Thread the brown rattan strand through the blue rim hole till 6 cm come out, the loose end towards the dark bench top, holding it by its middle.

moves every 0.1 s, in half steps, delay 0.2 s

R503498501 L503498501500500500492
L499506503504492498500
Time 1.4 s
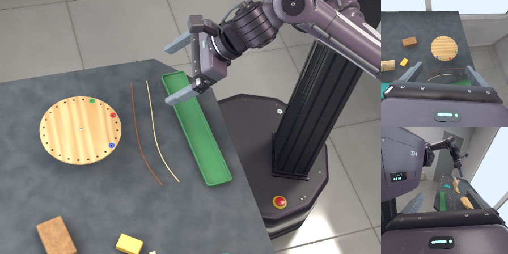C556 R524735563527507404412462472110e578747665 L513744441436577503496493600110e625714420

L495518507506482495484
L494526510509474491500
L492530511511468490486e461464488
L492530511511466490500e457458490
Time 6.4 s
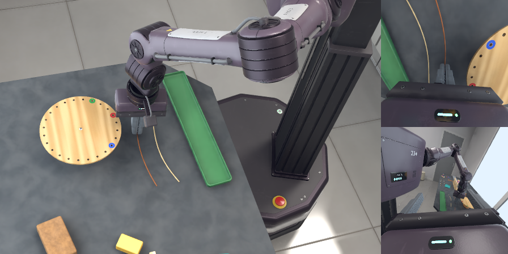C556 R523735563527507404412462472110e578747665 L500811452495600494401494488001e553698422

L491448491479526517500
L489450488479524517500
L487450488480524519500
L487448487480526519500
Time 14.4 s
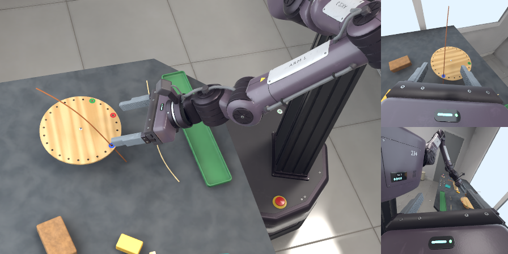C556 R524735563527507404412462472110e578747665 L491778433417556508512503599083e597683423

L552480496498500470514e541474542
L546482494497500472500e535486529
L536484495498500479500e533502512
L520490499500500487500e521508501
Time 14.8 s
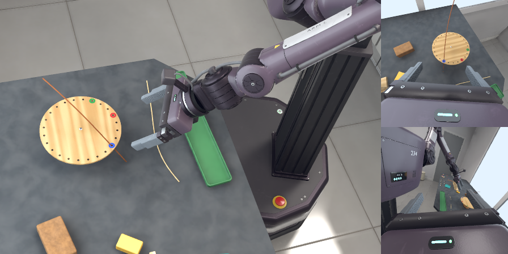C556 R524735563527507404412462472110e578747665 L502774433433574506512503599110e606673434

hold
hold
hold
hold
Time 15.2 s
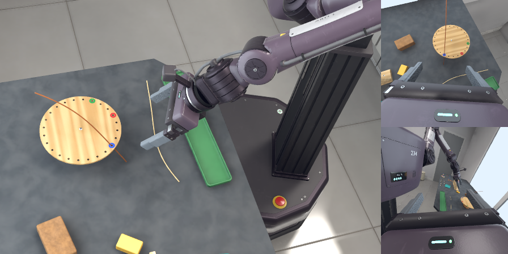C556 R524735563527507404412462472110e578747665 L506772432439579506512502599110e611674436

hold
hold
hold
hold
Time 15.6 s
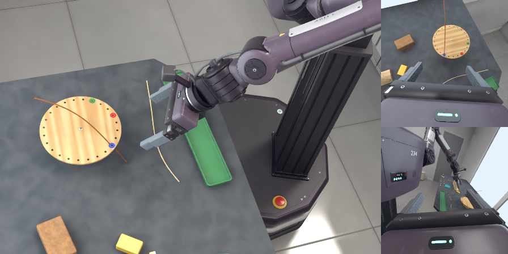C556 R524735563527507404412462472110e578747665 L506772432439579506513502599110e611674436

hold
hold
hold
hold
